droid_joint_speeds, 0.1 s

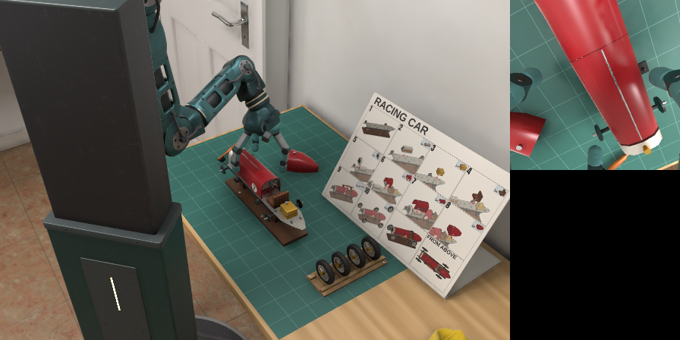R joints 21 1 102 -39 -99 -113, 323 -168 95, -13 6 -99, 17 99 3, 120, tips 0 -68 153, 60 34 153, -59 34 152. Torso joints 785. Base. Camera -812 -462 997, 76 20 -62, 25 -97 -2

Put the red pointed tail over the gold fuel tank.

[0.00, 0.01, 0.11, -0.01, -0.10, -0.08, 0.18, 0.000, 0.000, 0.000, 0.000, 0.000, 0.000, 0.000, 0.000, 0.000, 0.000, 0.000, 0.000, 0.00]
